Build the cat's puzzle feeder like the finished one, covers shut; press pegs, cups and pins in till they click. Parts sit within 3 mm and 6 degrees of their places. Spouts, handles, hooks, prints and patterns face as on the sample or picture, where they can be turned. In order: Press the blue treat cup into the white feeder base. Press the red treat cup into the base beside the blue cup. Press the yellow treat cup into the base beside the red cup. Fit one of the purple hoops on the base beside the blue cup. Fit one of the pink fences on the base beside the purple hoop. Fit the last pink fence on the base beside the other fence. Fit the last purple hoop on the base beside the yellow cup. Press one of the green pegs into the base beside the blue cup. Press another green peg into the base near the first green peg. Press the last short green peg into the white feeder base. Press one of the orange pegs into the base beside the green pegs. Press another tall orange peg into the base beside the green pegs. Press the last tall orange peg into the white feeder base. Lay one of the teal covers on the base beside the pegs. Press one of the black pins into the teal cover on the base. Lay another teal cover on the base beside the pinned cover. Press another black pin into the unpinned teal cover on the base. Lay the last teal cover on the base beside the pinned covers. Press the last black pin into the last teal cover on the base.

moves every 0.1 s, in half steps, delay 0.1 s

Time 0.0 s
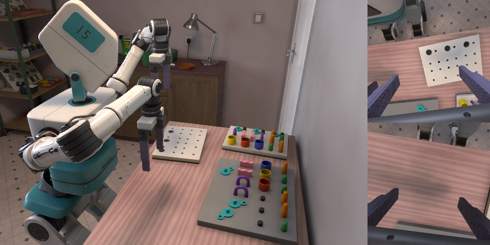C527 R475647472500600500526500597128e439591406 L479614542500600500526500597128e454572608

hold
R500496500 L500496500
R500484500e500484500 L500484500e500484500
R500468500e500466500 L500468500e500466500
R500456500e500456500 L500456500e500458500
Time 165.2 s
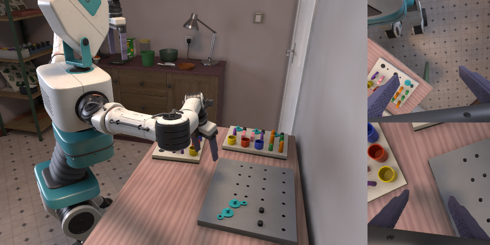C527 R527666502523595521566501425084e491595416 L426588598500600500444500583128e360547622

R540502402503528493500
R542502403504528491500
R542502403504528491500
R543504401504528491500e433552462
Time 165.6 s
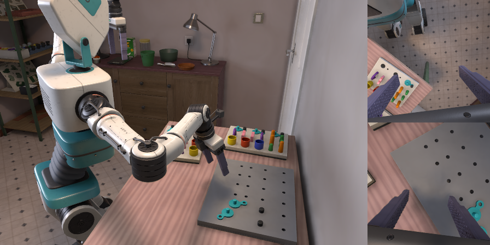C527 R535666483531593519551500414084e480604405 L426588598500600500444500583128e360547622

R543502401504528491500e442550474
R541504405502528490500e444540477
R536516413501524492500e458528487
R531530430500520494500e464520487
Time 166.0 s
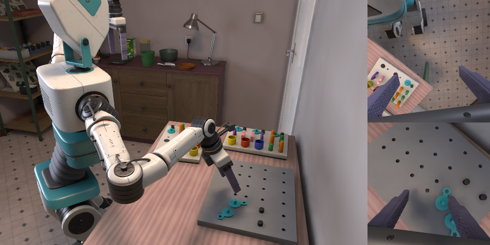C527 R544668461541590514532500405084e466615398 L426588598500600500444500583128e360547622

R518536462502512496500
R505536487
R501522498
hold
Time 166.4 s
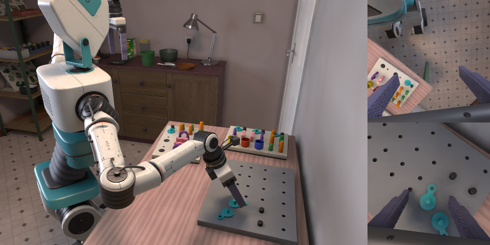C527 R547675454544589512525501403084e461617397 L426588598500600500444500583128e360547622

hold
R497508501498500499460
R497518501500500500460
R497524501500500500460
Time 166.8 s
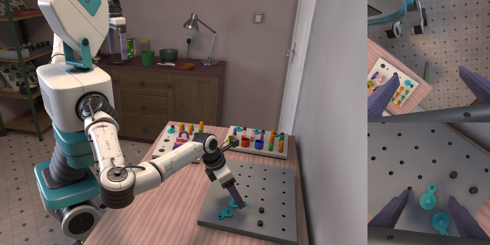C527 R547677454544589511525500403084e461617397 L426588598500600500444500583128e360547622

R498524499
R500516500500500500460
R500504500500500500478
R500500500
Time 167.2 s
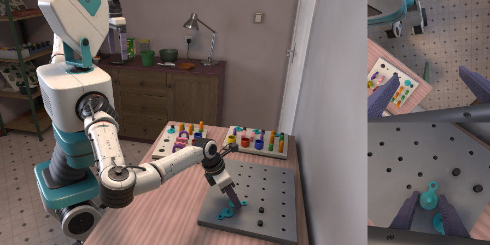C527 R547681454544589512525500403044e461617396 L426588598500600500444500583128e360547622

R500500500500500500460
R500500500500500500468
hold
hold
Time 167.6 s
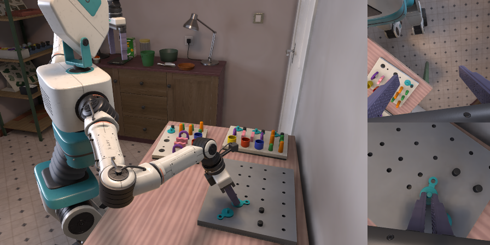C527 R547680454544589511525500403011e461617396 L426588598500600500444500583128e360547622

hold
R500502500
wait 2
R500482500
R500460500
R500432506
R495416517500498500500
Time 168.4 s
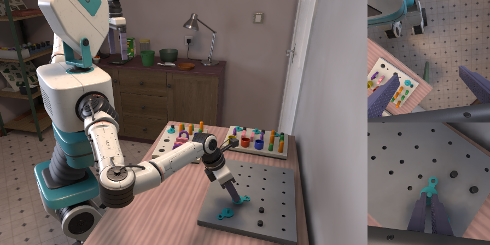C527 R547672454544589512525500403011e461616396 L426588598500600500444500583128e360547622

R487432549500486500500
R476462579500476500500e532488511
R469484596500470500500
R469494602500468500500
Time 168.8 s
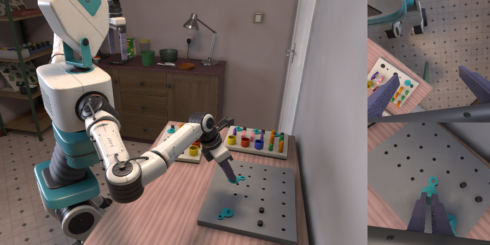C527 R543662467543589517537500407011e466614398 L426588598500600500444500583128e360547622

R465500602502470501500
R463502601502470501500
R459502600502468501500
R457500599502470501500
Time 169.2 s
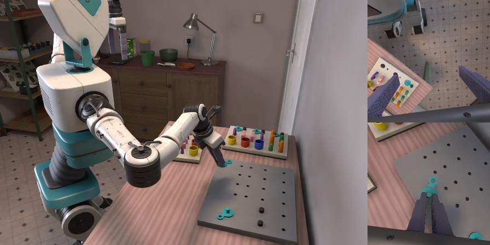C527 R535662489537589526558500418011e476606403 L426588598500600500444500583128e360547622

R453498598500470500500
R452500597500468500500e554456552
R448500595502468501500
R447498593502470501500
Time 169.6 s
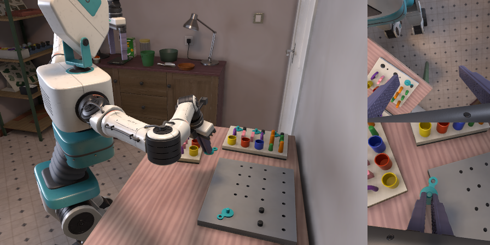C527 R523662513529589535577500436011e492595416 L426588598500600500444500583128e360547622

R443500591502470501500
R441498590502468501500
R438500589500468500500e542468578
R436500586500470500500e536466580
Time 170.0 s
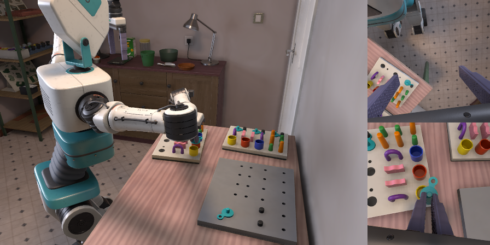C527 R510662533520589540590500456011e502587433 L426588598500600500444500583128e360547622

R435498584502470501500e529472583
R432498582502470501500e525478582
R428500581502470501500e520484588
R429502579502470501500e516488589
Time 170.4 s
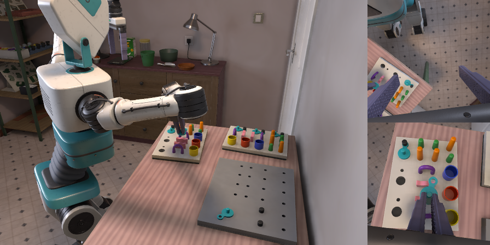C527 R497662550511589544597500475011e507583447 L426588598500600500444500583128e360547622

R431510573502470501500e510494586
R437524565500472500500
R458552543500482500500
R480572522
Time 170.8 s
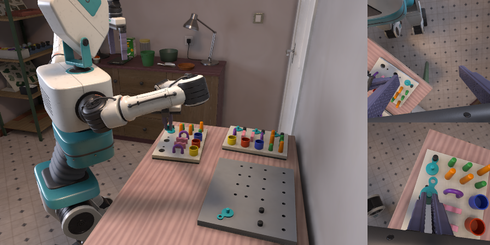C527 R482666565502589545600500497011e509581467 L426588598500600500444500583128e360547622

R493566506
R500544500503500499500
R501522498
hold
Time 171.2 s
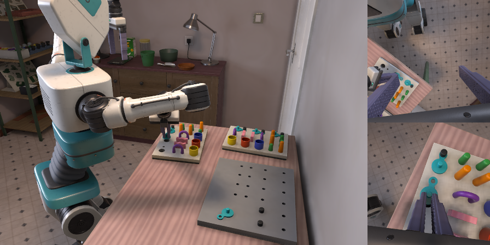C527 R481678567501589546600500498011e511590473 L426588598500600500444500583128e360547622

hold
R502500501
R502496501
R500480500
R499460497e495470491
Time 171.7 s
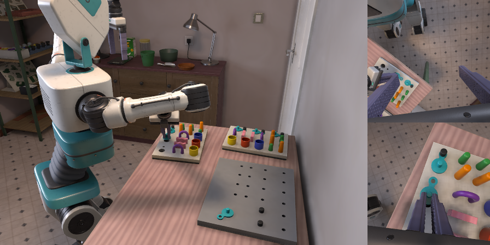C527 R481678567501589546600500498011e511590473 L426588598500600500444500583128e360547622

R500444489500504500500e492460482
R501444483499506502500
R501492487
R500542494
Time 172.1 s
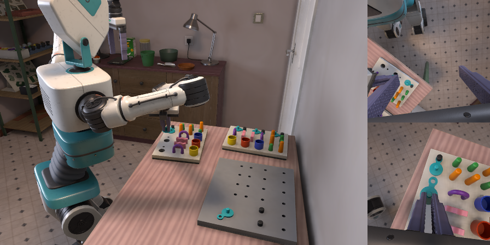C527 R481667564502589546600500495011e510583469 L426588598500600500444500583128e360547622

R501558498
R500548500
R500528500
hold
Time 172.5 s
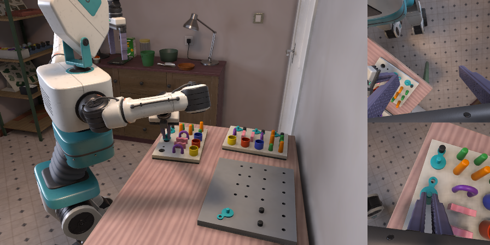C527 R481678564502589545600500495011e511589471 L426588598500600500444500583128e360547622

hold
hold
R498508499
R498514499e500502506
R500510500
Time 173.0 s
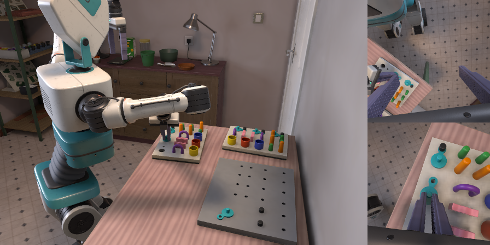C527 R481680564502589545600500495011e511591471 L426588598500600500444500583128e360547622

hold
hold
R499500502500500500513
hold
hold
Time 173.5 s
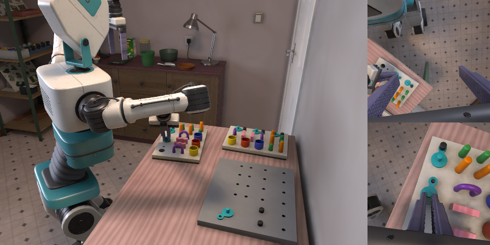C527 R481680564502589545600500495015e511591472 L426588598500600500444500583128e360547622

hold
R498498499
R498482499
R501460498
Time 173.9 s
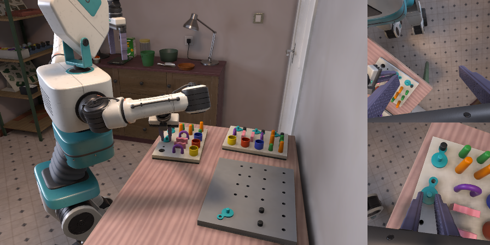C527 R481680564502589545600500495024e511590472 L426588598500600500444500583128e360547622

R508434490
R518420477
R535442452500502500500e488470424
R551474428500504500512e486492403
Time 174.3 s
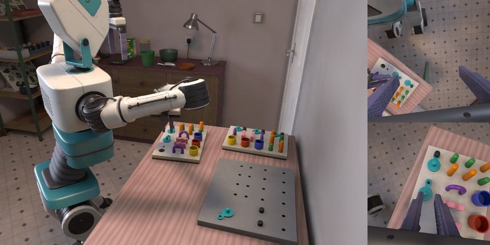C527 R485665558503589546600500494024e509582460 L426588598500600500444500583128e360547622

R561494419500506500500
R563502416
R561504415498504499500
R561504415498506499500
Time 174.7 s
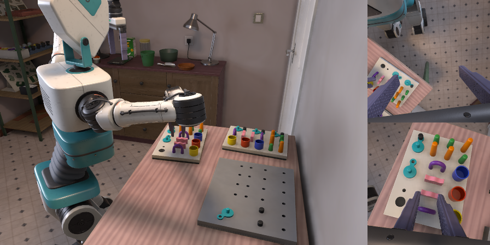C527 R497664542504589546600500491036e506586441 L426588598500600500444500583128e360547622

R562504417
R563504416498504499500
R563504416498506499500
R562502417
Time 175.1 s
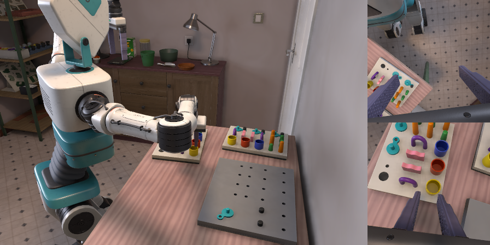C527 R511665523506589546599500488036e496594421 L426588598500600500444500583128e360547622

R562504417500504500500
R563504416500504500500
R563504416498504499500
R562504417498506499500
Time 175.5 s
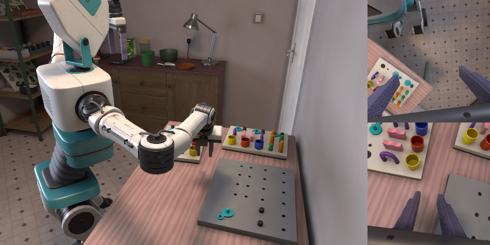C527 R526665502507589546599500484036e482602407 L426588598500600500444500583128e360547622

R562504417498506499500
R563502416498504499500
R563502416498504499500e484514491
R563504416498506499500e491512496
